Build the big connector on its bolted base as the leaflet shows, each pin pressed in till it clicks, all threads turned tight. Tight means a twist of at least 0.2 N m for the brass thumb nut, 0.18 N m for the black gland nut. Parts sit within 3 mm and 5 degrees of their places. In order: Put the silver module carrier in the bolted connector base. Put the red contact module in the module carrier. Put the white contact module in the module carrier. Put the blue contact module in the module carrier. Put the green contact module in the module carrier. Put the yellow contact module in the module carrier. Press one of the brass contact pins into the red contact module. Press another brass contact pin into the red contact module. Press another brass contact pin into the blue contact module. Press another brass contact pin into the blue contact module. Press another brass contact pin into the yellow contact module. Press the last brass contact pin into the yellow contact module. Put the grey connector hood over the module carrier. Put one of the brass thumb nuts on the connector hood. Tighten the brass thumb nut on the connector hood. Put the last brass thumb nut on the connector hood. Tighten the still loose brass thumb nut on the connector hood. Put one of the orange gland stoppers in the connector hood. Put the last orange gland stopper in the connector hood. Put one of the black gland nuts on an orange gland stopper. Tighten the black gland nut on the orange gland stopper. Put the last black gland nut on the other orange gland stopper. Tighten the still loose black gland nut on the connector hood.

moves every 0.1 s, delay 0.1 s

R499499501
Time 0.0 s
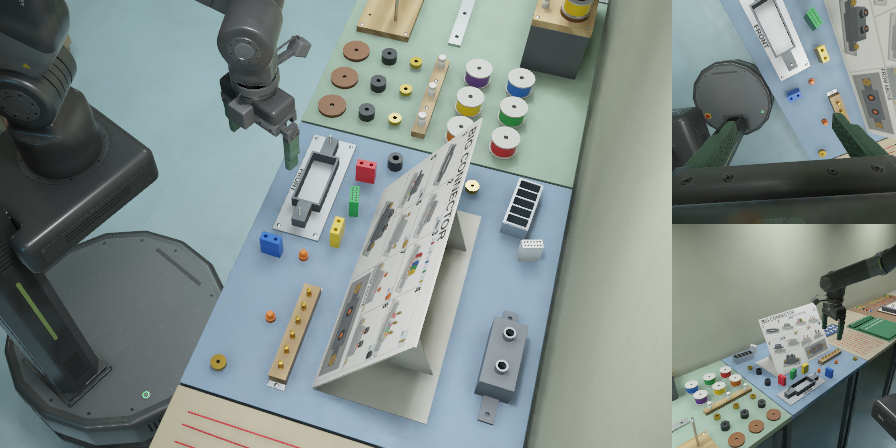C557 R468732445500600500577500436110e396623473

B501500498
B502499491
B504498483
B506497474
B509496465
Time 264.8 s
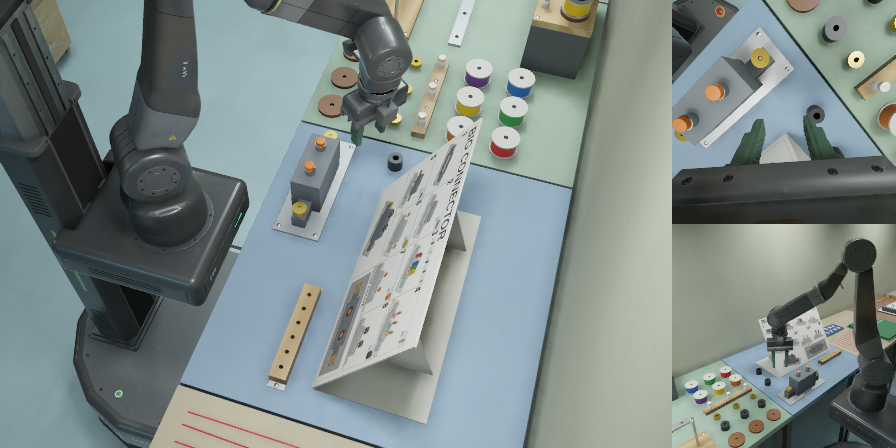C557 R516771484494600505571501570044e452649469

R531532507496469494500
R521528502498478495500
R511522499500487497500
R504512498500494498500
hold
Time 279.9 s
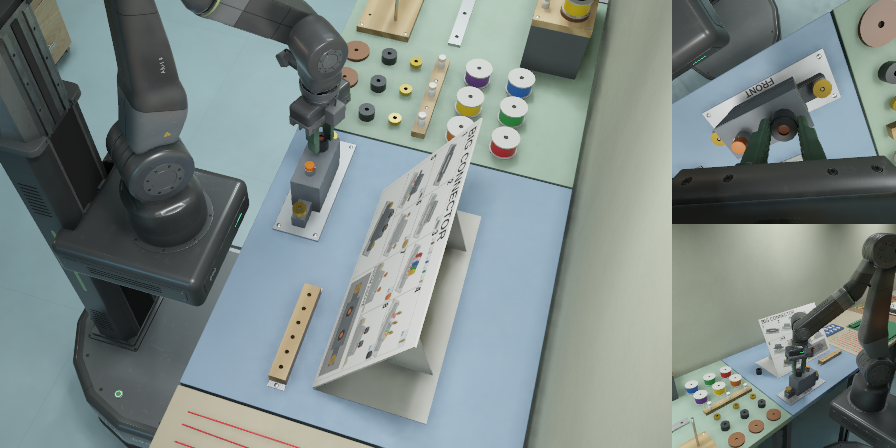C557 R490771479500600500578501562030e430643462

R500500501500556500500
R500500501500556499500
R500500501500556499500
R501500501500556500500
R501500501500556500500
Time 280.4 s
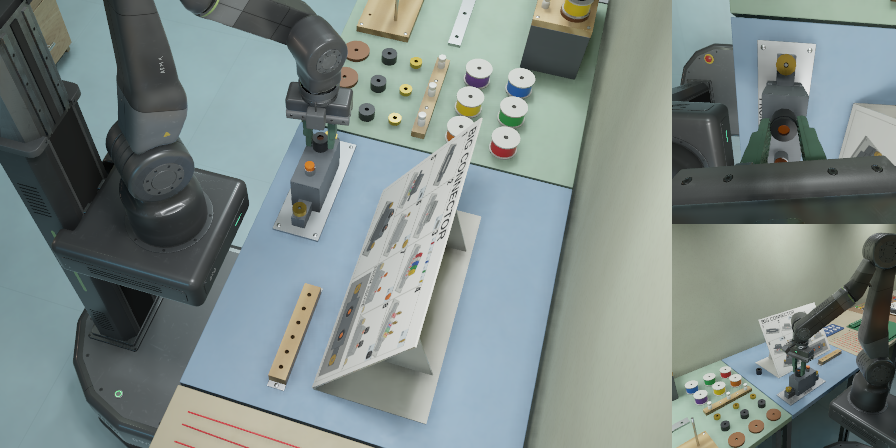C557 R489771479500600500594500465030e430643462

R501500501500556499500
R501500501500556499500
R502500501500556500500
R502500501500556499500
R502500500500556499500
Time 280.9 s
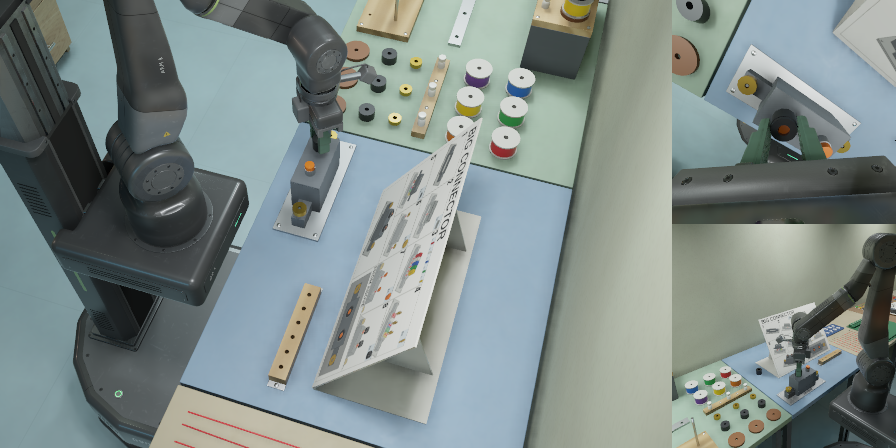C557 R489771479499600500518500402030e430643462

R502500500500556499500
R502500500500556499500
R502500500500556500500
R502500499500556500500
R502500499499556499500
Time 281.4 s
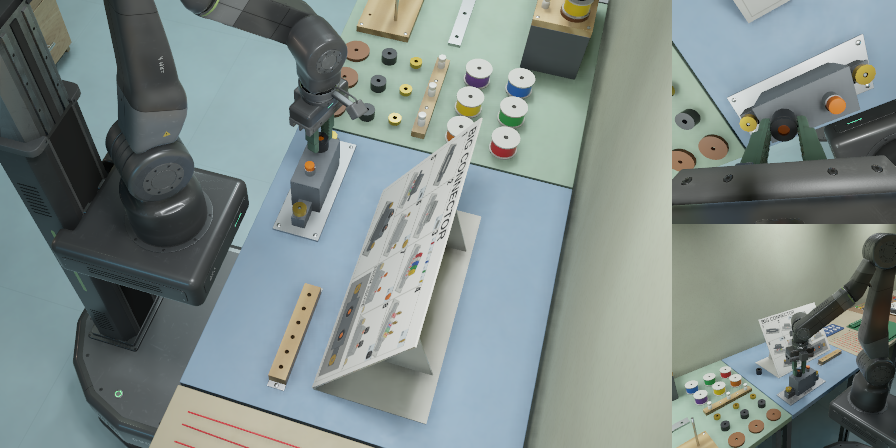C557 R489771479499600500425500434030e430643462

R501500499499556500500
R501500499500556500500
R501500499500555500500
R501500499500555500500
R500500499500556500500
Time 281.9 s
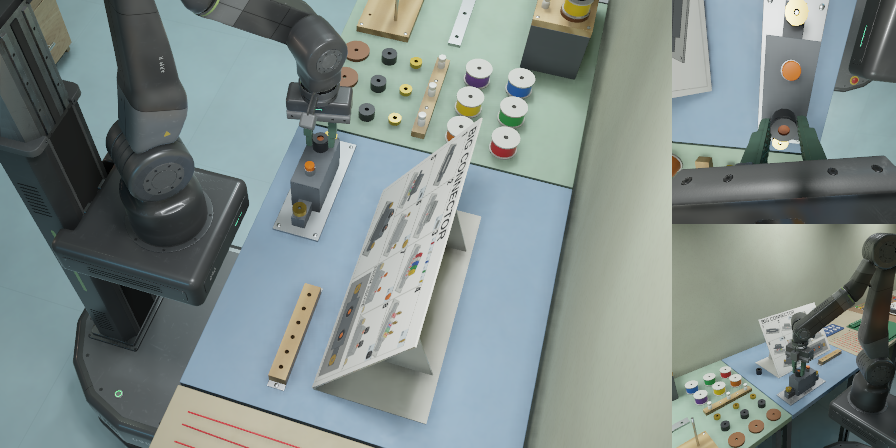C557 R490771479500600500404500530030e430643462

R500500499500542500500
R500500499500519500500
R500500499500505500500
hold
R500500499500500500510
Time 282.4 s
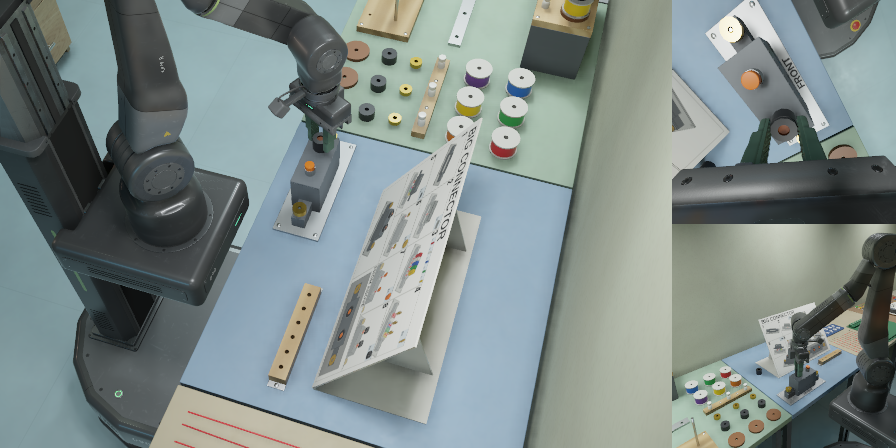C557 R490771479500600500429500571030e430643462

R500500499500500500506
hold
hold
hold
R500500500500485500500
